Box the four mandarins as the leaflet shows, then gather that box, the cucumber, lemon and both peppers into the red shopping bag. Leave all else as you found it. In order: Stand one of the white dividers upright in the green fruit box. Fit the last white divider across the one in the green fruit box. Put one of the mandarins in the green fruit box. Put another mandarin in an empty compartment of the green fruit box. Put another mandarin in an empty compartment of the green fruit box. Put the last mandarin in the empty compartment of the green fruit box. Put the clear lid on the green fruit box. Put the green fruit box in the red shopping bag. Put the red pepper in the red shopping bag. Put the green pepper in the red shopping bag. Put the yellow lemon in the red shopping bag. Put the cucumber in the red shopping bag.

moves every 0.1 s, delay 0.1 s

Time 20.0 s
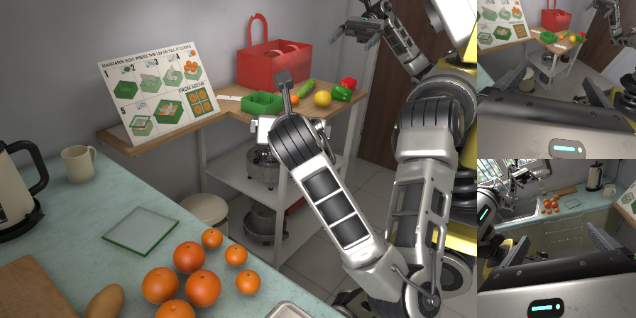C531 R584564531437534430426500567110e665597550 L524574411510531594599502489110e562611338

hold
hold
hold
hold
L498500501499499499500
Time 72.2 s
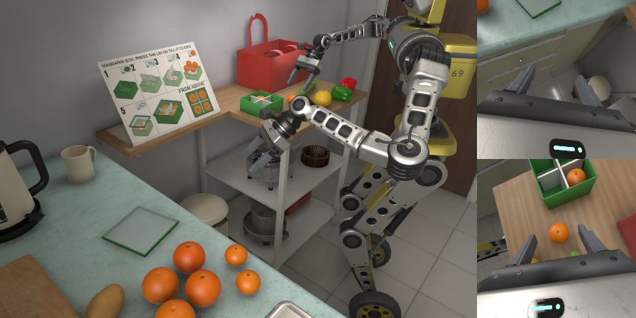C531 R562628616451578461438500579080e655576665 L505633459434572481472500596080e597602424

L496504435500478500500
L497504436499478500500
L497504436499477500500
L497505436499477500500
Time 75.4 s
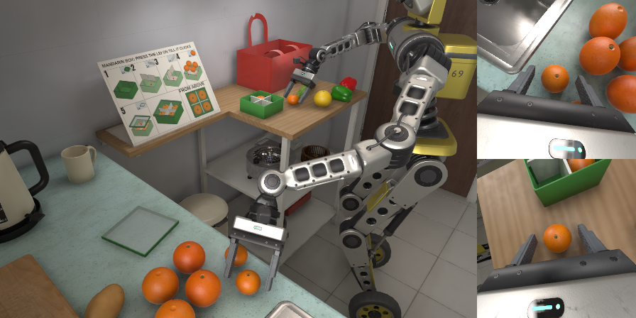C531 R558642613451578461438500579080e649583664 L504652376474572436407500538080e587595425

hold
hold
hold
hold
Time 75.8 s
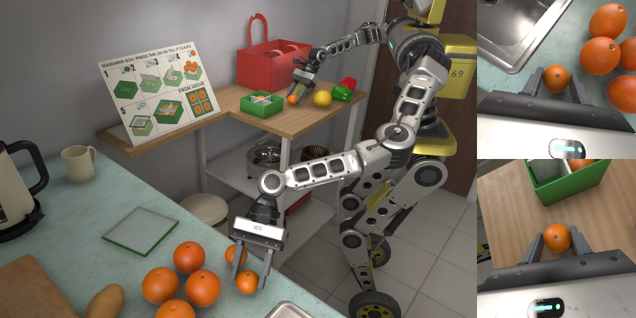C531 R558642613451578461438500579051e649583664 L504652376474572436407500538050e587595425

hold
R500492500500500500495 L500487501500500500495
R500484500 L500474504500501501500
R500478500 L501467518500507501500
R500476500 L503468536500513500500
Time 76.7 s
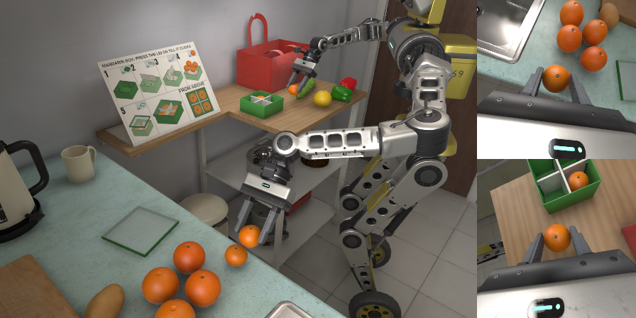C531 R558630613450578461438500579050e650579664 L506635402455572446424501564050e599577414

L506491567501524499500
L506490567500524500500
L506490567500524500500
L506490568501524500500
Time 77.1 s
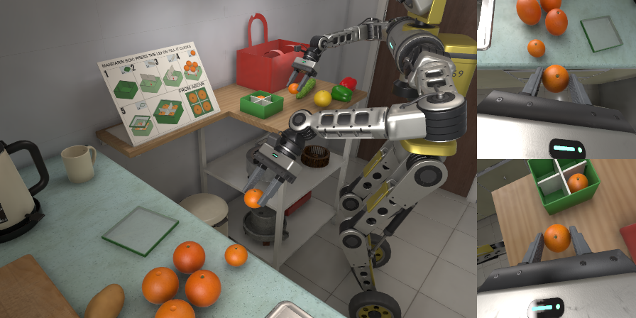C531 R558630613451578461438500579050e650579664 L509631431439572466451501587050e601571413

L506490568501524500500
L507490568500524500500
L508489567500524500500
L508490567501524500500
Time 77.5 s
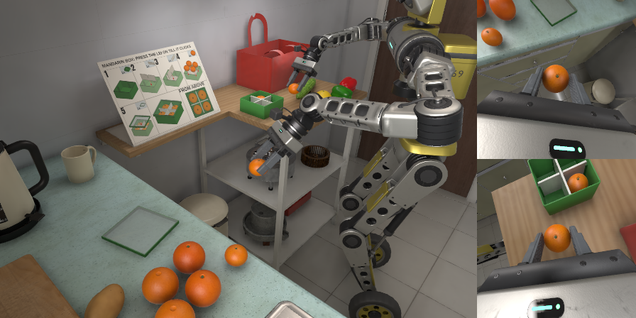C531 R558630613451578461438500579050e650579664 L512626461431572489486501599050e598579414

L508491567501524500500e484528513
L509492567500524500500e479527518
L509491568500524500500e476528522
L510493568501524500500e475529527
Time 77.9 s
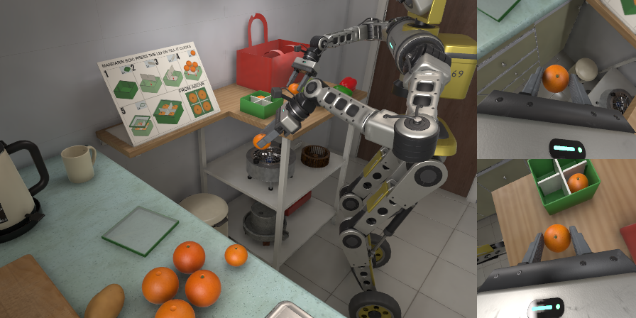C531 R558630612451578461438500579050e650579664 L516622490432572515522501598050e590592422

L511494567501524500500
L511495567500524500500
L511496567500524500500
L512497567501524500500
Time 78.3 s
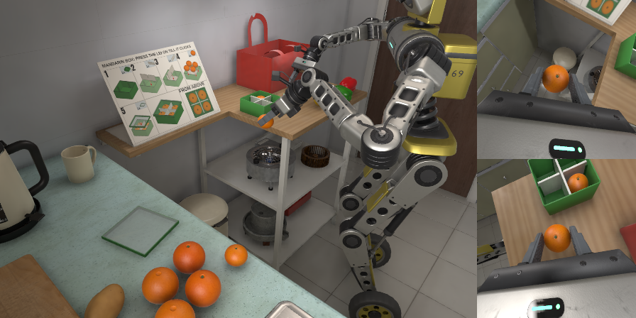C531 R558630612451578461438500579050e650579664 L521620520442572538556501583050e578603437

L512498566501524500500
L512499566501524500500
L512501566500524500500
L513502565500524500500
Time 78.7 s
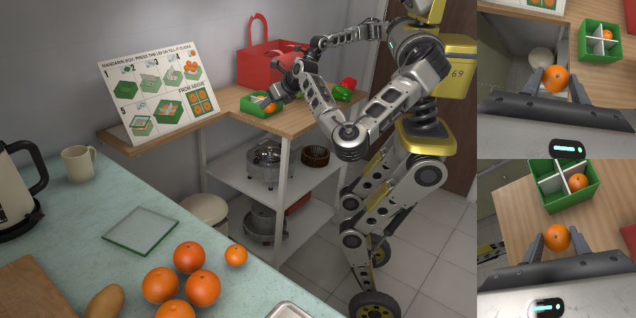C531 R558630612451578461438500579050e650579664 L527619549460572557582500557050e567606457

L513504565501524500500
L513505563501523500500
L512506559500521500500
L510506552500519500500
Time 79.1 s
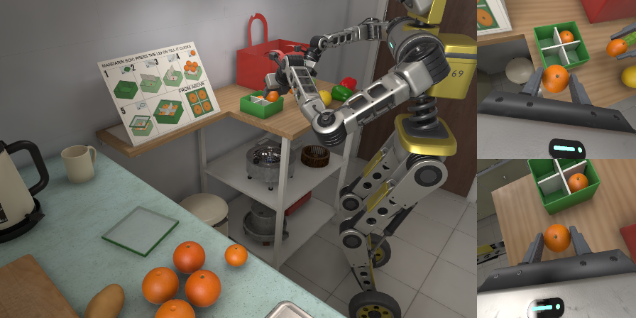C531 R558630613451578461438500579050e650579664 L533621578483572567597500524050e561605478

L507505539501515499500
L505503525501509499500
L502502512501504500500
L500501503
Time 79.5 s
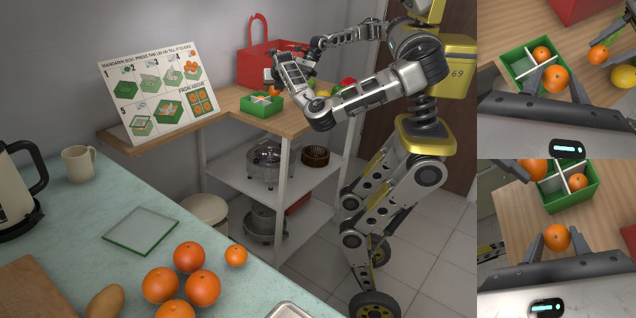C531 R558630613451578461438500579050e650579664 L536623593497572569600500505050e560603489

hold
hold
hold
L500504509
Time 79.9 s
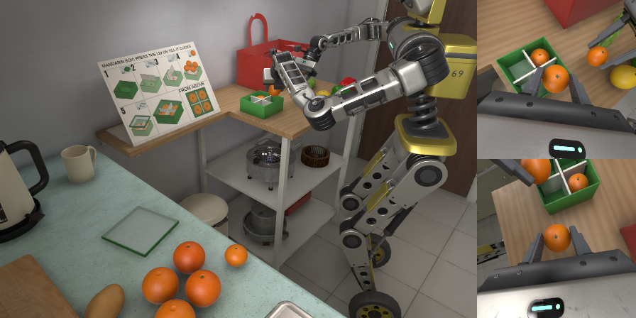C531 R558630613451578461438500579050e650579664 L536623593497572570600500505050e560604489

L499509517
L499513515
L500516508
L500516503500500500500
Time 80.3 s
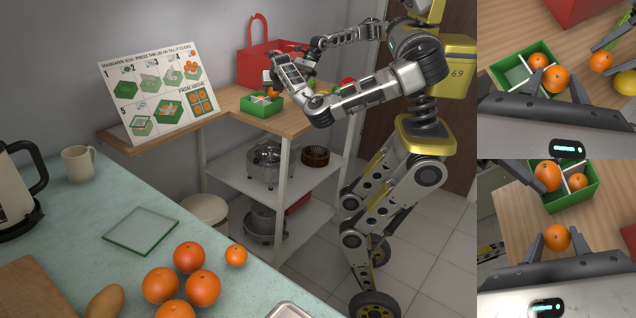C531 R558630613451578461438500579050e650579664 L536628599497572569600500505050e561605494

L500514501
L500508500
L500503499500500500510
L500500499500500500508
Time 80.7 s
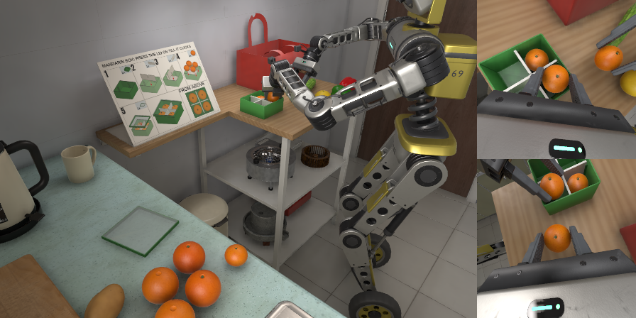C531 R558630613451578461438500579050e650579664 L536632599497572569600500504050e562606495

L500500500
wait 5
L501500500
hold
hold
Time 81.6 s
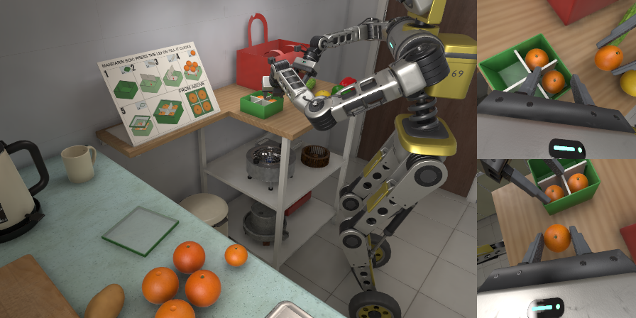C531 R558630613451578461438500579050e650579664 L536632599497572569600500504058e562606495

hold
R493492497499503501500 L500488497
R485484494499507501500 L499477492500499500522
R474478488500512502500 L495475477503494502500
R464478484500518502500 L491480460506489503500
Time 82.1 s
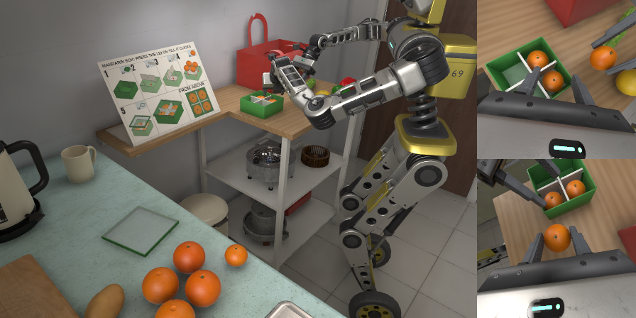C531 R554625611447577465444500583050e645581664 L536626597495571570600500506080e560605489

R456485480499522503500 L487489447508485503500
R452494478499525504500 L485496442509483504500
R455502479499524504500 L485500439510483504500
R461506482499521503500e457518474 L485500438510483504500
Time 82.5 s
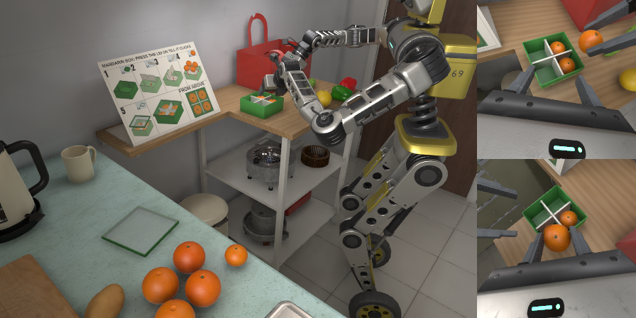C531 R534620602435574483475499597050e622590655 L530622573474561575595504530080e567610463

R472507488499515502500e469511479 L485500438509482504500
R482506492499510502500 L485501438508482504500
R491504496 L486502437506482503500
L486502437505482501500
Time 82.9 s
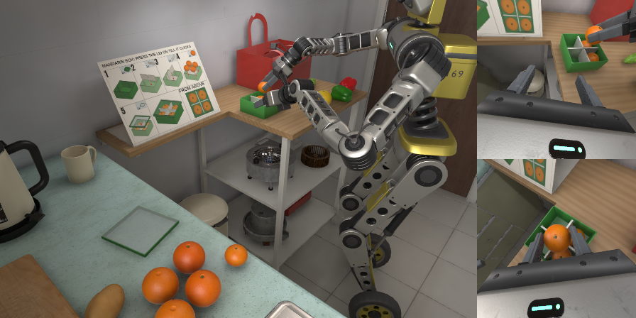C531 R523623597431572496495500600050e613594648 L523622545451549572584503555080e582611440

L486503437504482500500
L486505436503482499500
L486506436503482499500
L486506436502482498500
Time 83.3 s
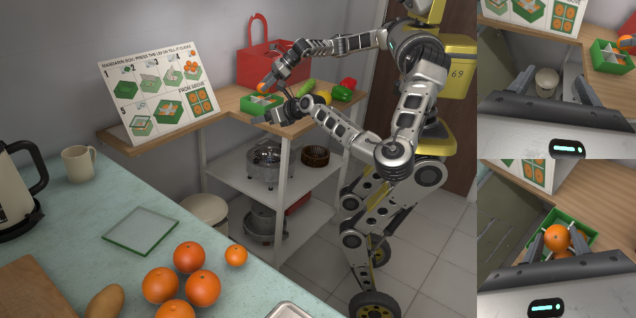C531 R523623597430572496495500600050e613594649 L517623517433546559566499575080e597604425

R500500500500501500500 L486507435501481497500
L487508434501481496500e522477481
L487509434500482496500e518475484
R500499500 L487509434499482495500e515479488
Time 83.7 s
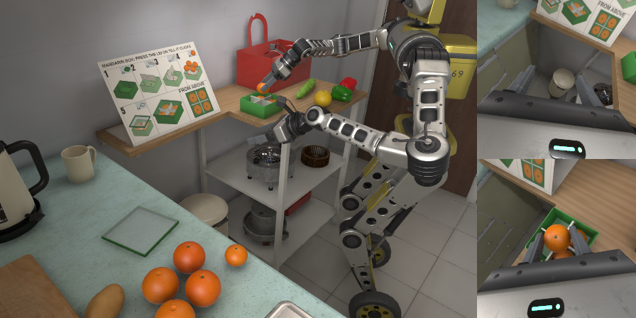C531 R523623597430572497496500600050e613594648 L511626489422548540543495590080e607594416

L488509434499481494500e513483491
L489510433499481494500e511486493
L489510433499481493500
L489511433499481493500
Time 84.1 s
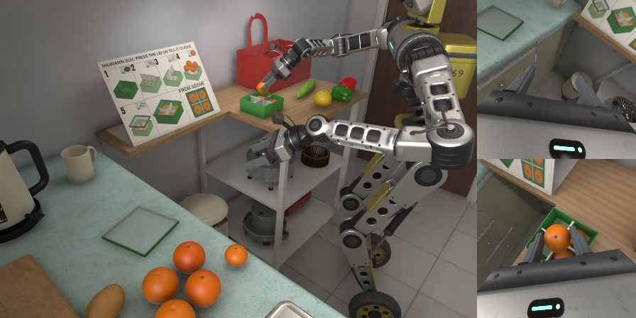C531 R523623597430572497495500600050e613594648 L506630460419555518517493598080e611587413

L490510432498481493500e500493498
L491511433498482492500e495489498
L491510434499482492500e490487499
R500500500 L491509436499482493500e485485500
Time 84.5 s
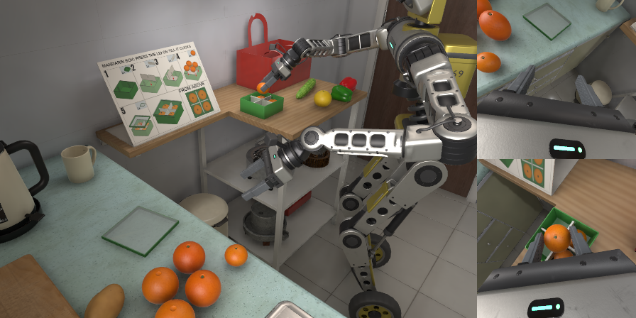C531 R523623597430572497496500600050e613594648 L501635431424565495489495599080e609582412

L492509440498483494500e483485501
L494507446498485494500e487498503
L496505459499488496500
L497505474499492497500
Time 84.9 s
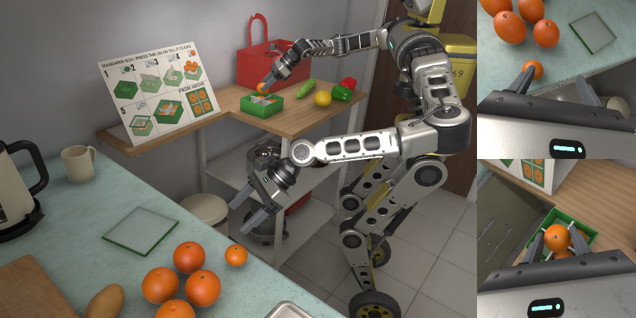C531 R523623597431572497496500600050e613594648 L498638406433571476465499594080e604581413

L499503487
hold
L500499500500500500500
hold
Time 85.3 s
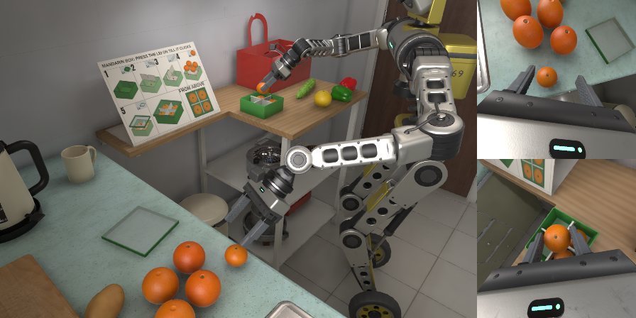C531 R523623597430572497495500600050e613594648 L498639401436572473461500592080e603583414

hold
R491502500 L502509496
R481504499 L504518491
R475506498 L502524490
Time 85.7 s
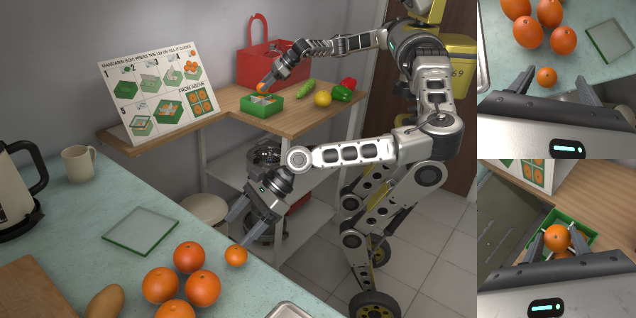C531 R520624597431572497495500600050e610594646 L498641400436572473461500592080e603585414

R475507498 L498523491
R482511499 L496520494
R491515499 L495515496500500500466
R498516500 L497508498
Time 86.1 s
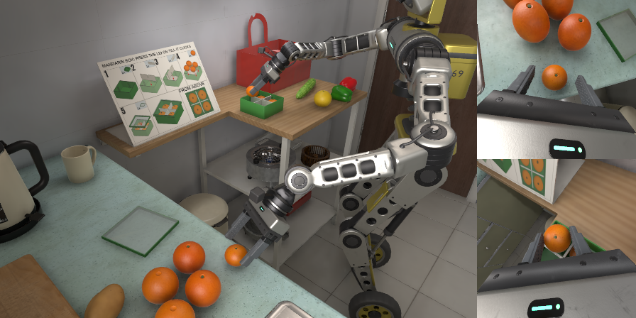C531 R511628596431572497495500600050e606596642 L497651397436572473461500592077e601593417

R500513500
R500507500 L500501500
R500503500500500500510
R500501500500500500508
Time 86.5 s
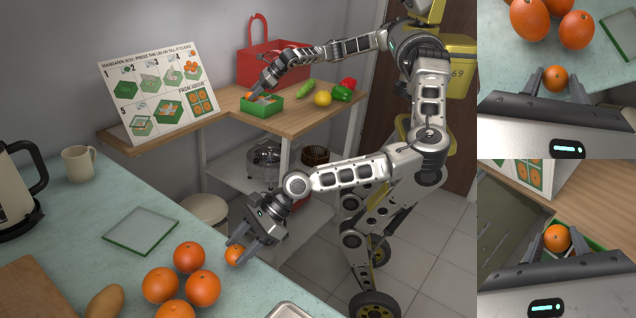C531 R511632596430572497495500600050e607598642 L496651396436572473461500592050e601593418

L500501500500500500495
hold
hold
hold
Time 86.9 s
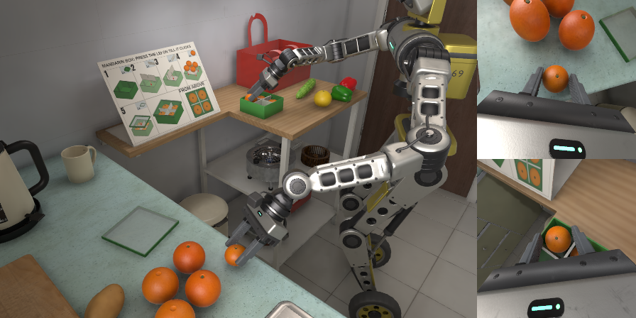C531 R511632596430572497495500600058e607598642 L496651396436572473461500592050e601593418

hold
hold
hold
hold
